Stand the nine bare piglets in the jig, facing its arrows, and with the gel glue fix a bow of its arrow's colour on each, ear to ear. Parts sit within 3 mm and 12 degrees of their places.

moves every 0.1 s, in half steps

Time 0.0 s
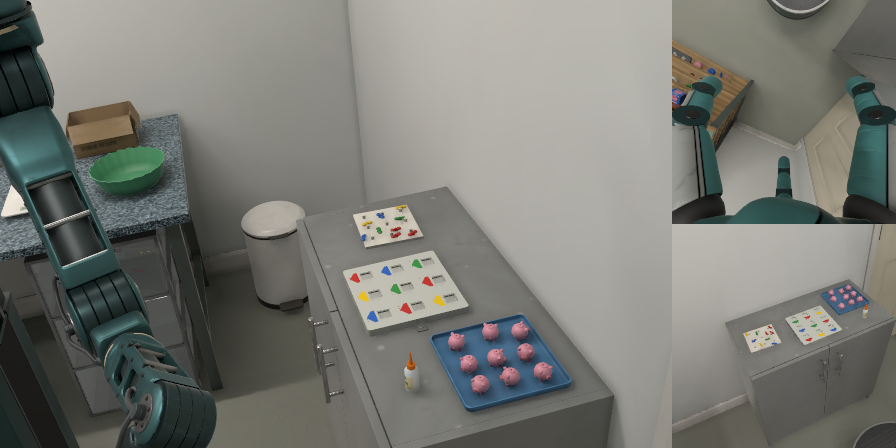C532 R428684364500600500597500524148t500416653i573542653m427542653e411635423

hold
R510500502499502497500t500506500i495497500m505497500
R525500502494504493500t500512500i490494500m510494500
R552500505489508486500t500511500i490494500m510494500
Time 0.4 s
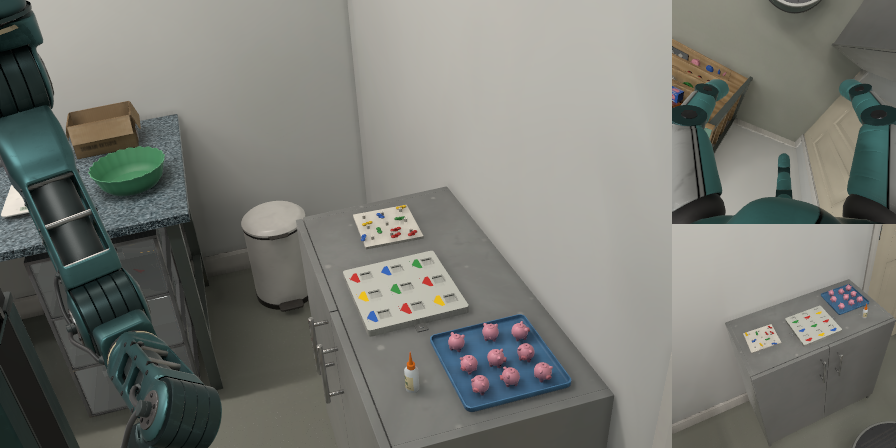C532 R432684364503600497597497522133t500425653i565537653m435537653e411635424

R578500510485512480500t500508500i491495500m509495500
R605498520482516472500t500506500i491495500m509495500
R623496528480520467500t500505500i491495500m509495500
R632492538481526463500t500506500i491495500m509495500
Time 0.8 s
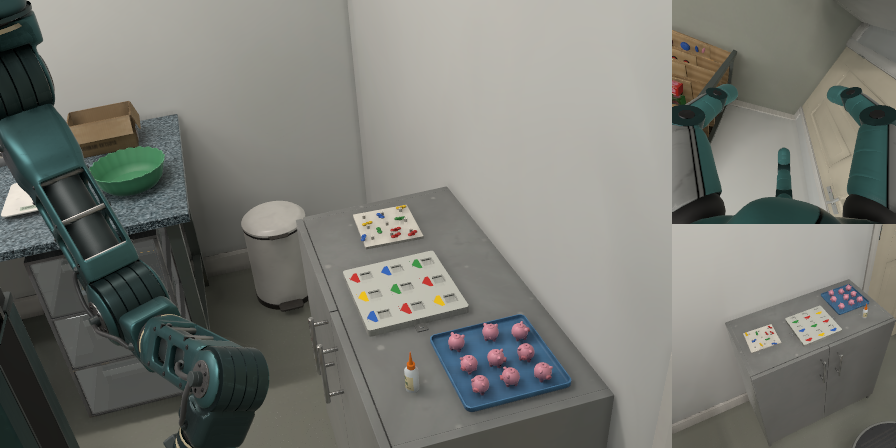C532 R456683368522596482597479511111t500433653i554531653m446531653e416635428

R630486546486528461500t500507500i491495500m509495500
R626482557491530461500t500508500i490494500m510494500
R622480566494532460500t500508500i490494500m510494500
R614480578500532461500t500508500i490494500m510494500
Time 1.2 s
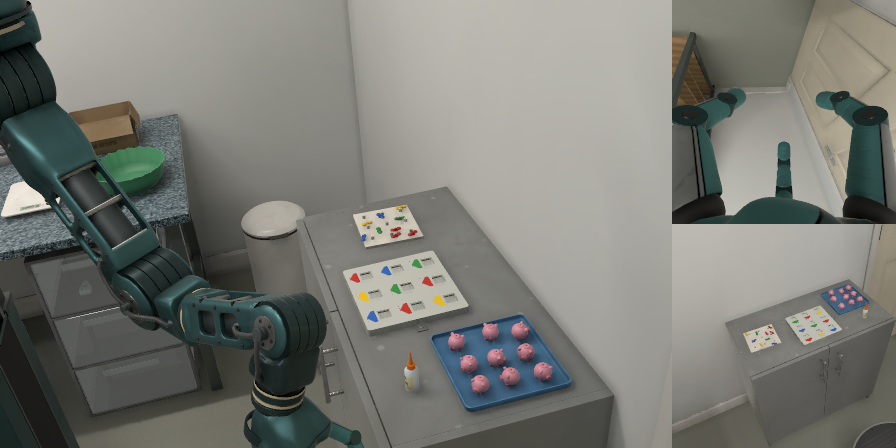C532 R483679380542585468588453492087t500443653i542524653m458524653e423636436

R607480589503534462500t500508500i490494500m510494500
R597480597509536465500t500508500i489494500m511494500
R589482607514538467500t500510500i490494500m510494500
R576482616519538471500t500512500i495497500m505497500
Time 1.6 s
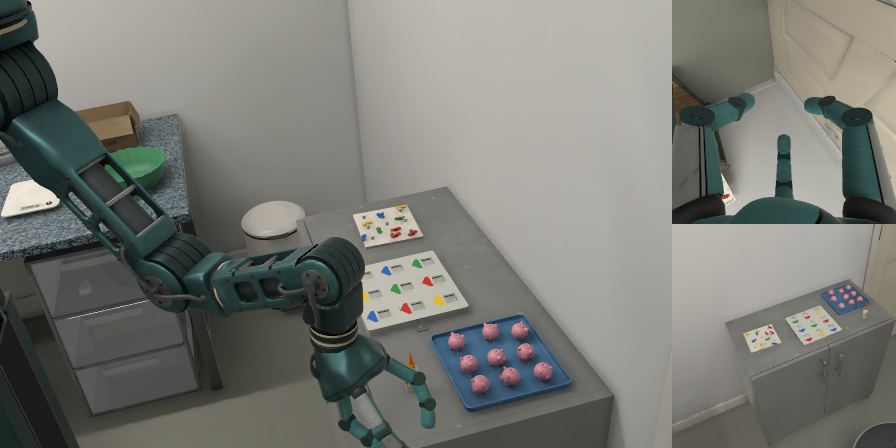C532 R504675402553576461568435466060t500455653i530517653m470517653e429637446

R564486624524538476500t500512500i496498500m504498500
R548488630528536482500t500505499i498499499m502499499
R535492633531536485500t500508498i487493496m513493496
R523494637533534490500t500504500i499500500m501500500
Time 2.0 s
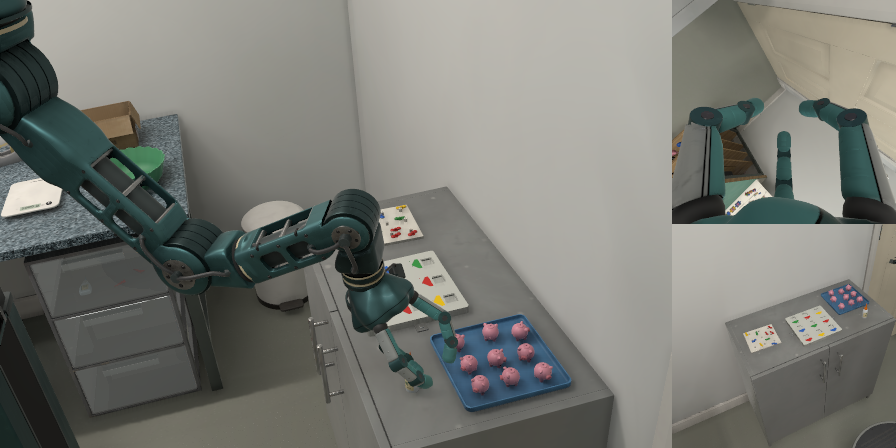C532 R514673430552577462547438437041t500466652i523513651m477513651e432638457

R513496639532532497500t500505499i495497498m505497498
R501498638533532504500t500501501i505503502m495503502
R489500639534530506500i504502501m496502501
R477500636533526510500
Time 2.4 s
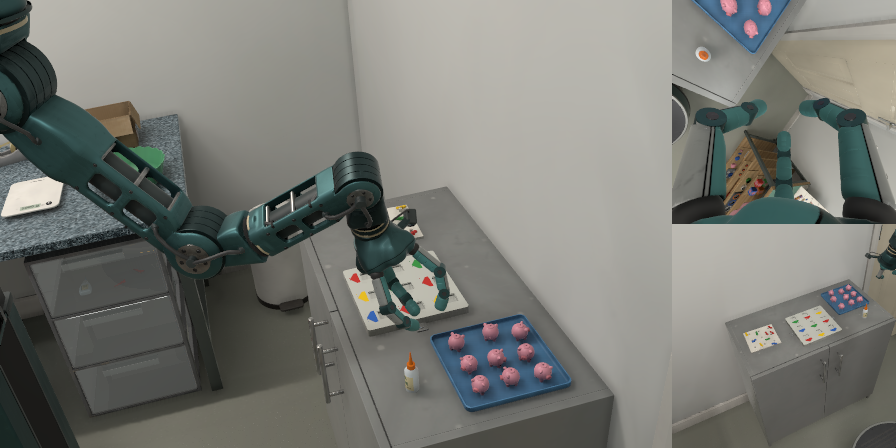C532 R513673460542586471531456416045t500468653i526515652m474515652e433639467

R467500634531524514500
R460496631530524517500
R453496628530522522500
R445494626528520525500
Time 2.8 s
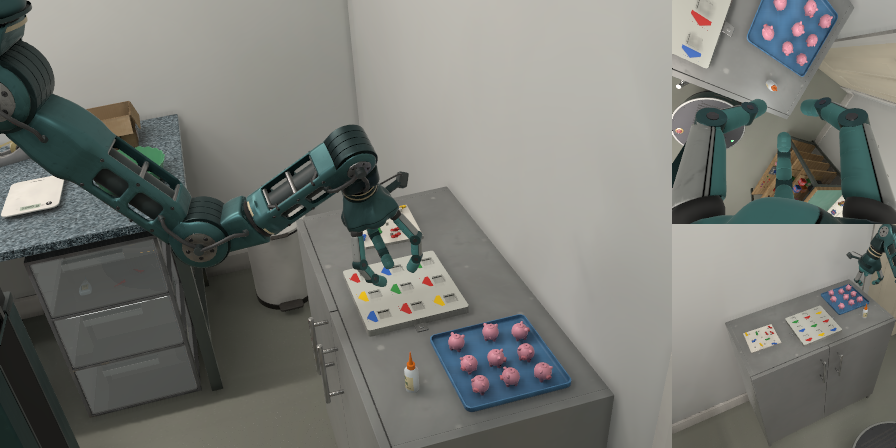C532 R503672489525595485521479404047t500468653i527516652m473516652e432640476

R437492623525518528500
R435490609522514529500
R438490593519512526500
R450490570513508521500
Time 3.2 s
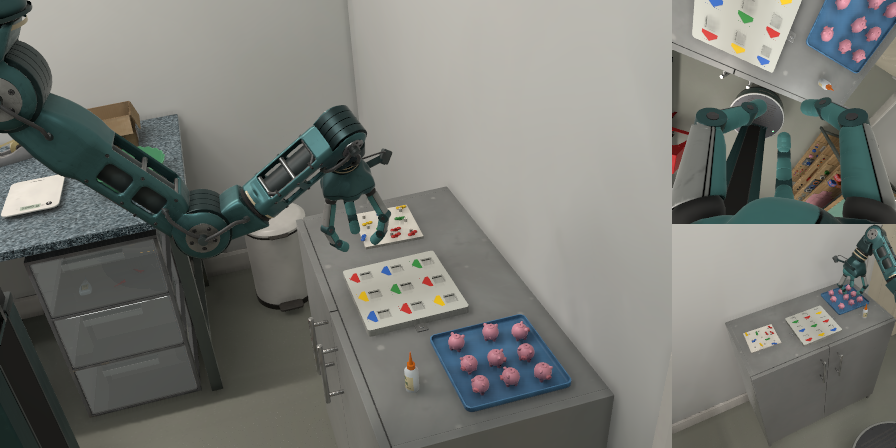C532 R489670511506600497513496401047t500468653i527516652m473516652e431641483

R465492546509506515500
R481494524505504509500
hold
hold
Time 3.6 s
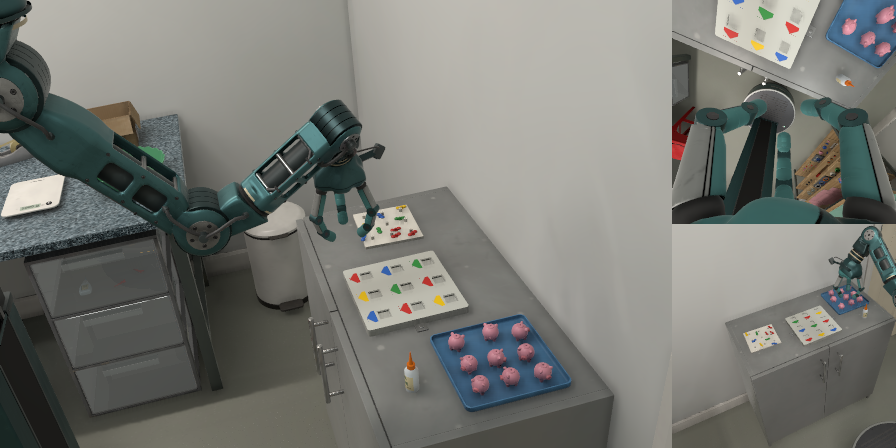C532 R486669516500600500511500401047t500468653i527516652m473516652e430641485

hold
hold
B500500501
B498500510
B496500525
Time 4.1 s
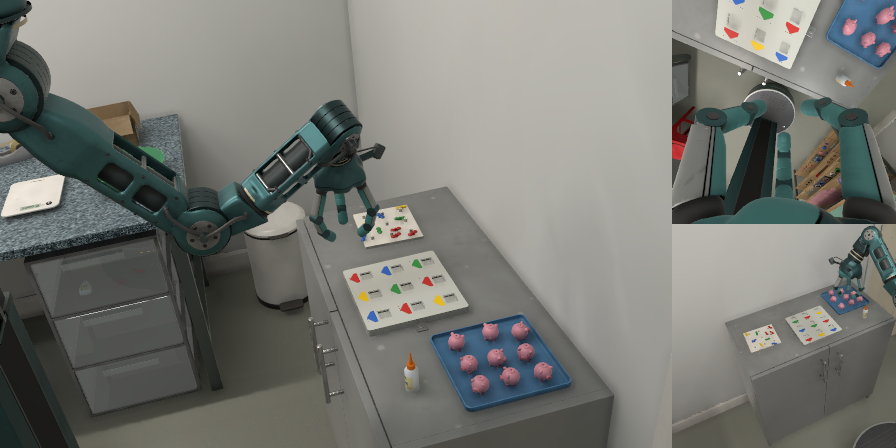C532 R485669517500600500512500401047t500468653i527516652m473516652e430641486

R497500501 B493500542
R496500505500498500500 B491500555
B489499565
B489499570
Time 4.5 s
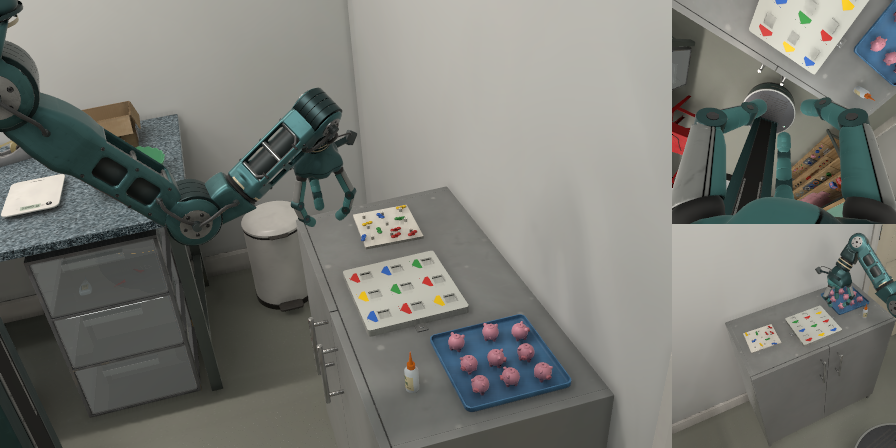C532 R473669534500600500527500404047t500468653i527516652m473516652e423641495

B488499571
B489499566
B490499559
B492500547
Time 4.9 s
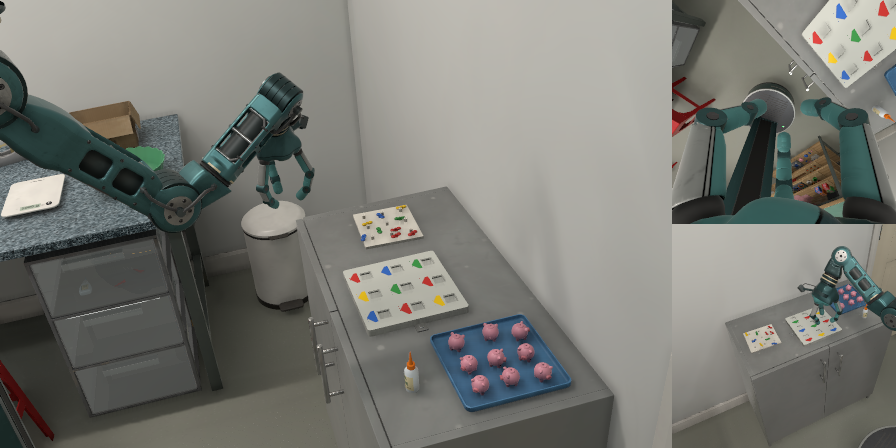C532 R453669554500600500546500411047t500468653i527516652m473516652e412641506

B494500533
R501500499 B498500516
R506500497 B503500499
R506500497 B512500483
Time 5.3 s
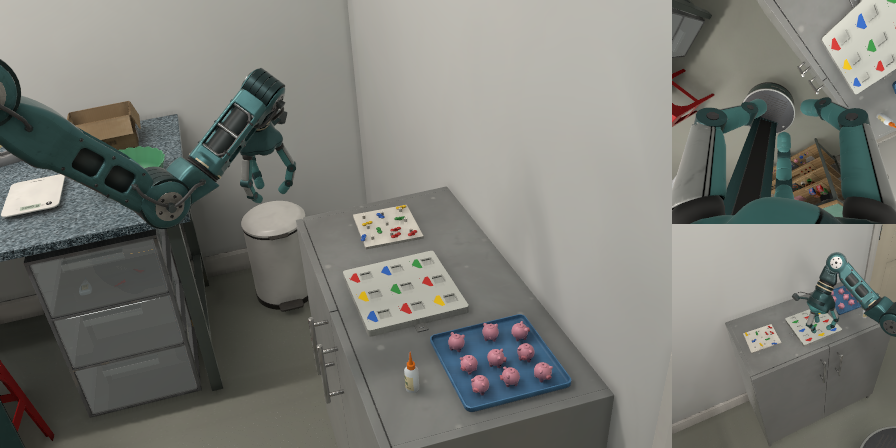C532 R447669559500600500551500414047t500468653i527516652m473516652e409641509

B523499467
B534498454
R508506503 B542498443
B548497436
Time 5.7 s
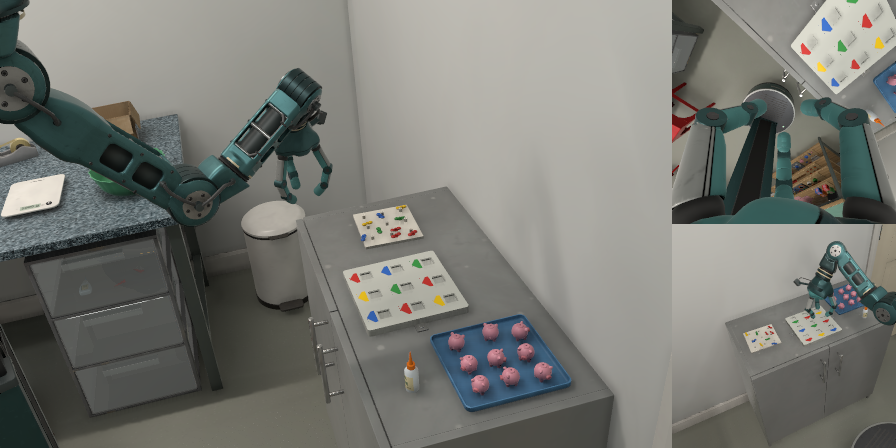C532 R468669553500600500540500408047t500468653i527516652m473516652e424641508

R506502500500502500500 B552497429
B555496426
B554496428
B551497431
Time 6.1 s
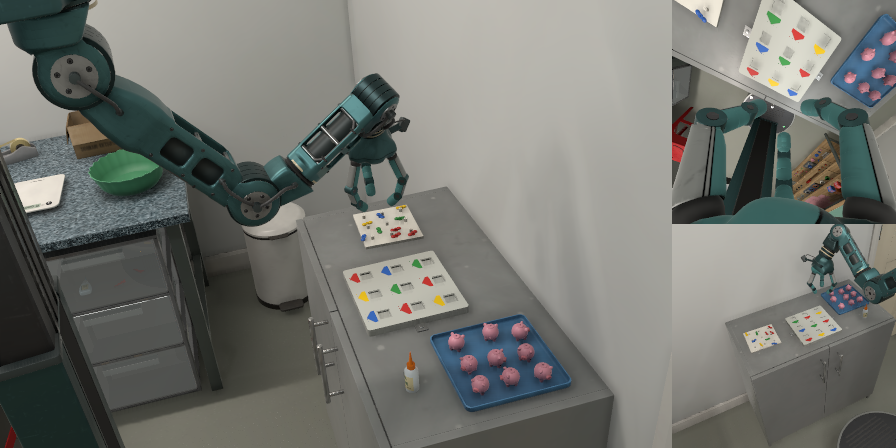C532 R505669538500600500518500402047t500468653i527516652m473516652e451641503

B545497440
B538498449
B529498462
B518499476
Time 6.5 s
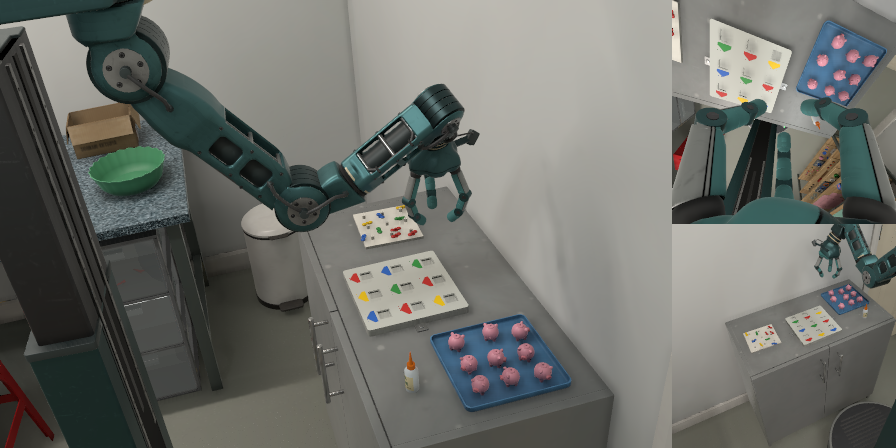C532 R529670522500600500503500400047t500468653i527516652m473516652e470641496

B507499490
R492496504
hold
hold
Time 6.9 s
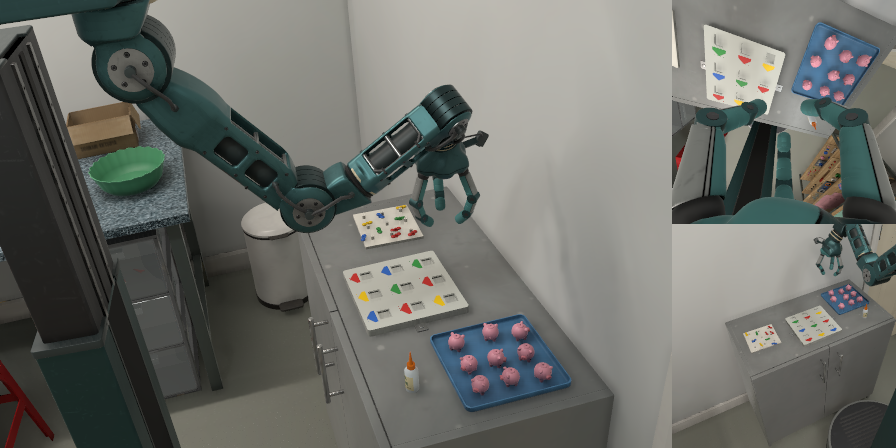C532 R530669520500600500501500400047t500468653i527516652m473516652e472641495

hold
hold
hold
hold
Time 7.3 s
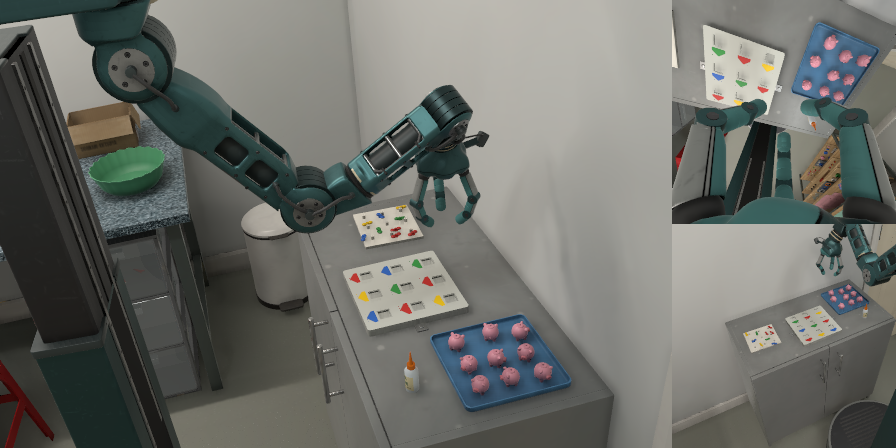C532 R531669520500600500501500400047t500468653i527516652m473516652e472641495

hold
B500500500
R500508500e500508500
R502524501e500522500
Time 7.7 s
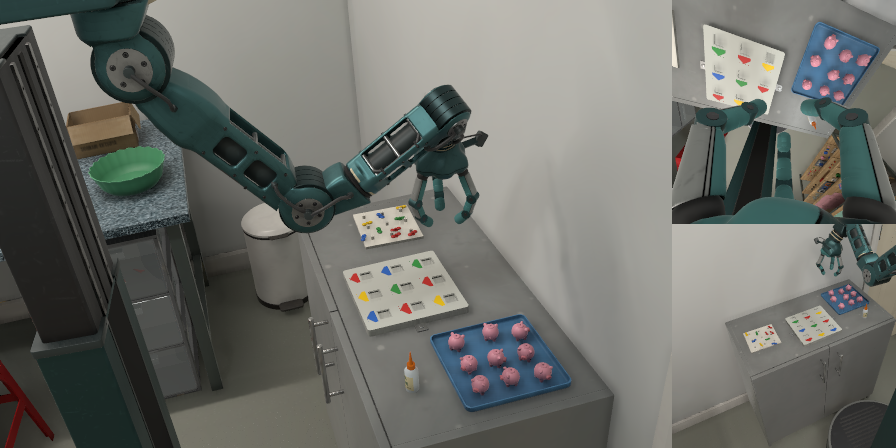C532 R530670520500600500501500400047t500468653i527516652m473516652e472641495

R500538500e500536500
R500548500e498544499
R500550500e498546499
R500548500e498544499
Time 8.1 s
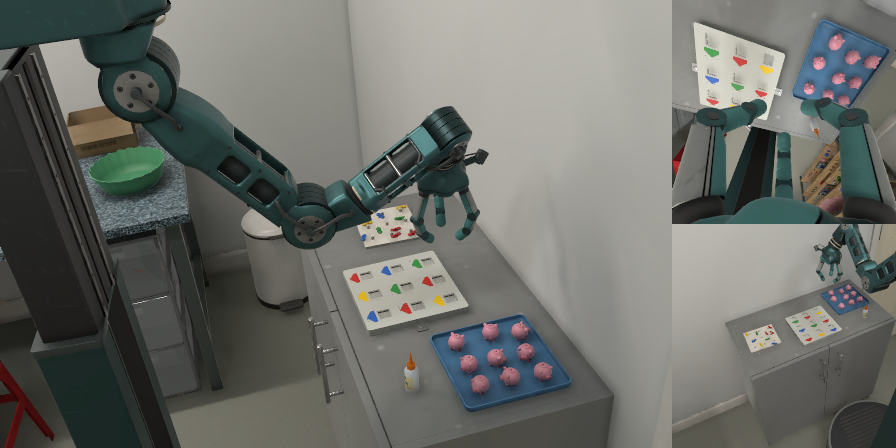C532 R531679520500600500501500400047t500468653i527516652m473516652e471650495

R500542500e500542500
R500542500e500542500
R500542500e500542500
R500540500e500542500
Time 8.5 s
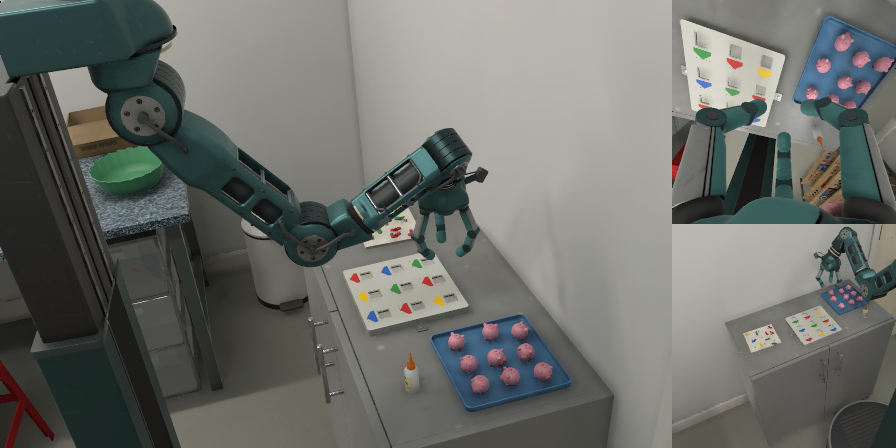C532 R531689520500600500501500400047t500468653i527516652m473516652e471659495

R500540500e500542500
R500536500e502540501
R500524500e504534499
hold
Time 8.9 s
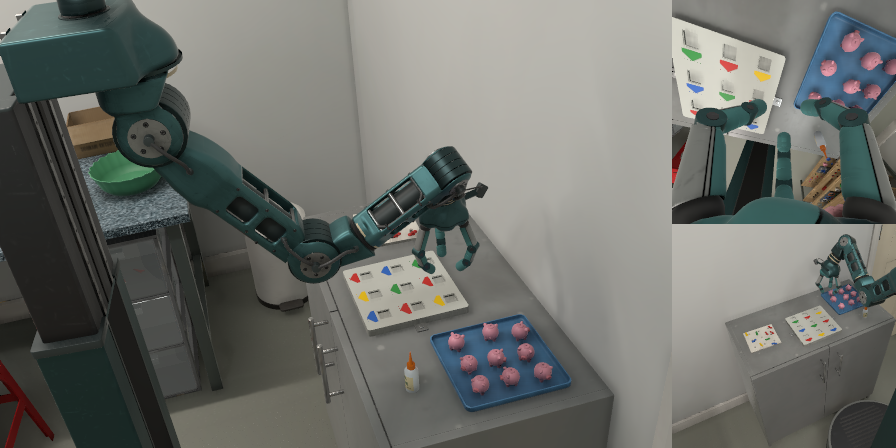C532 R531696520500600500501500400047t500468653i527516652m473516652e472667495

hold
hold
hold
hold
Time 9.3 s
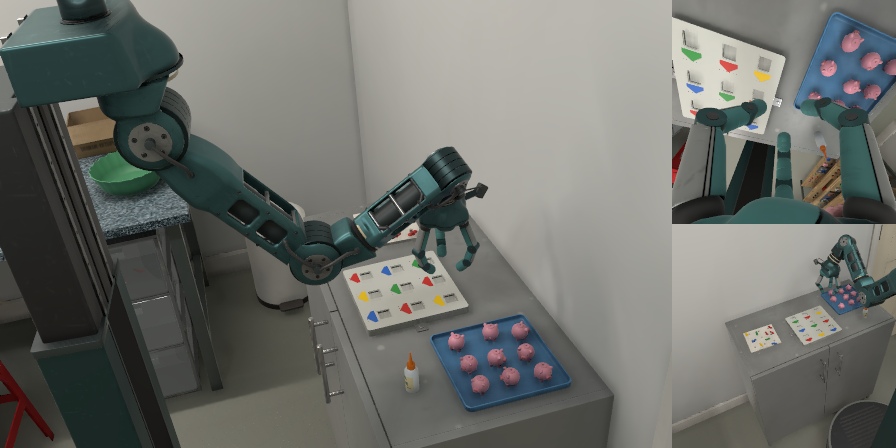C532 R531696520500600500501500400047t500468653i527516652m473516652e472668495

R500488500
R501476496500502500500
R512472475500514500500
R525476449500528500500
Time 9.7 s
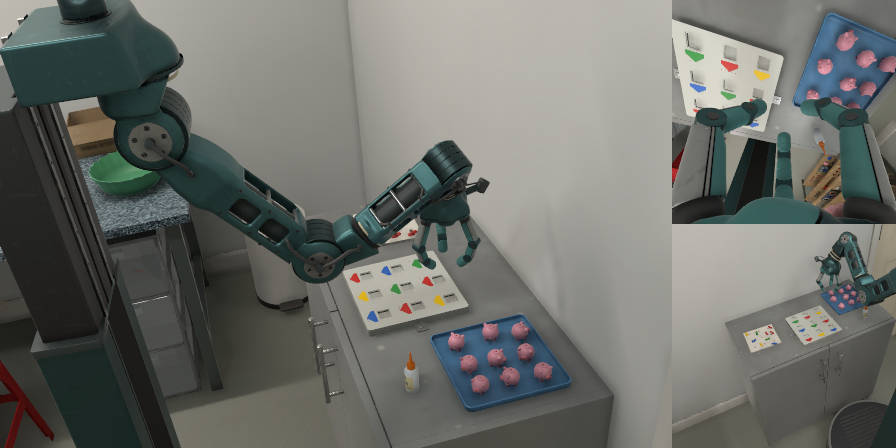C532 R532692518500600500497500400047t500468653i527516652m473516652e474667495

R538484422500542500500
R548492404500550500500
R551498395500554500500
R553502393500554500500
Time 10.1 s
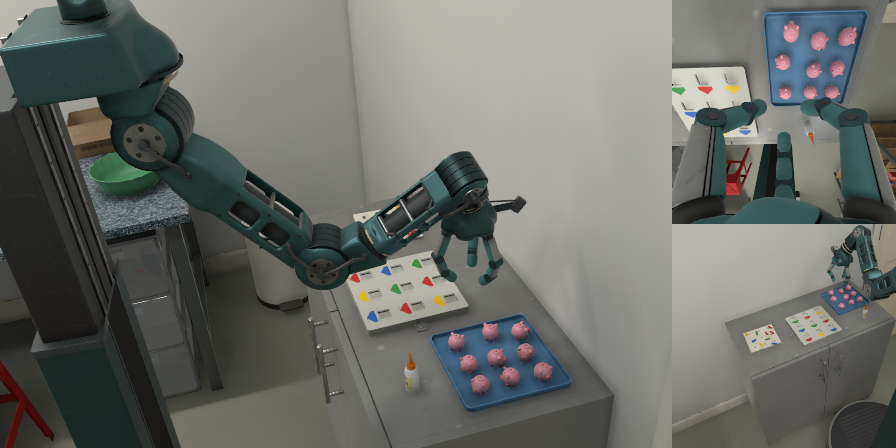C532 R541690499500600500463500407047t500468653i527516652m473516652e477664486

R553512395500554500500
R549528400498554499500
R539558418498554499500
R528586440499554497500
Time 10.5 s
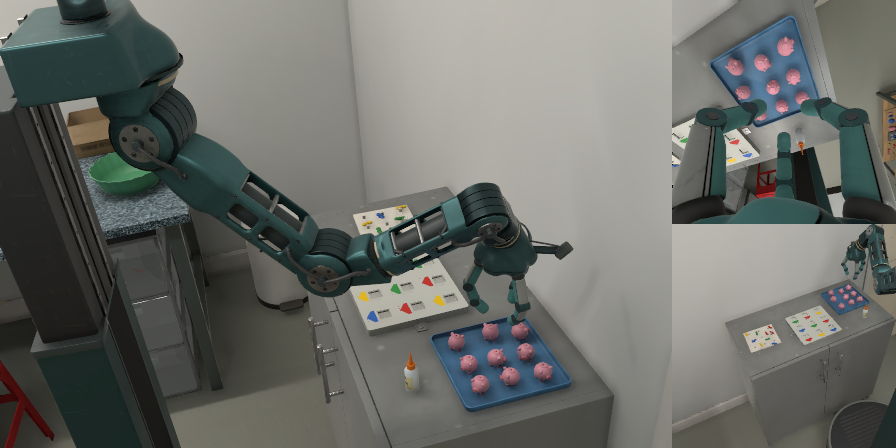C532 R551696479499600500430500429047t500468653i527516652m473516652e479662478

R514596469499550497500
R506590489498542499500
R501566503498528499500
R499540504499516497500
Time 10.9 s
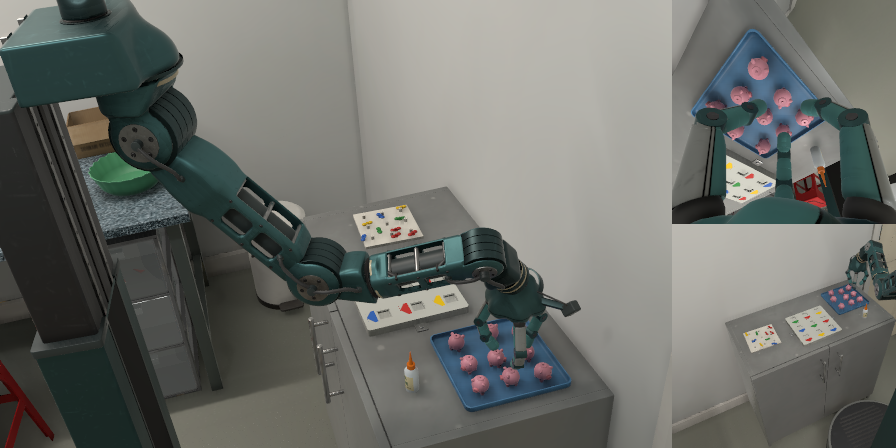C532 R553714474499600500412499453047t500468653i527516652m473516652e474666478

R499518502499508497500
R500506500
hold
hold
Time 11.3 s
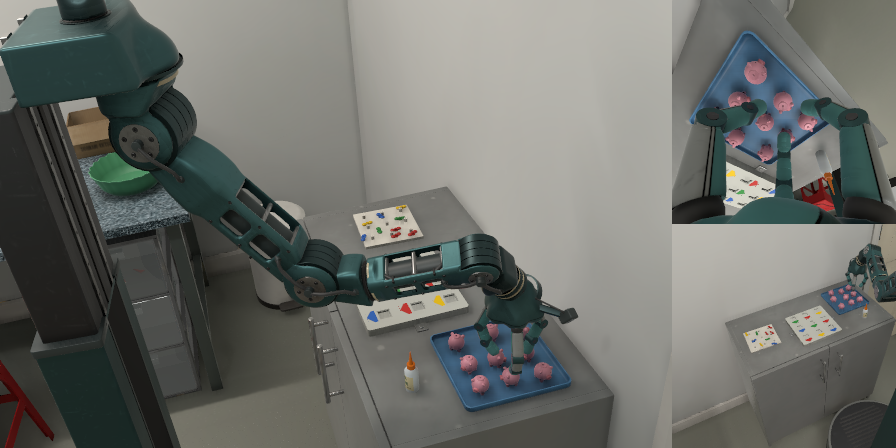C532 R553716474500600500410500456047t500468653i527516652m473516652e473667479

R499514502
R499528502
R499544502
R501550503
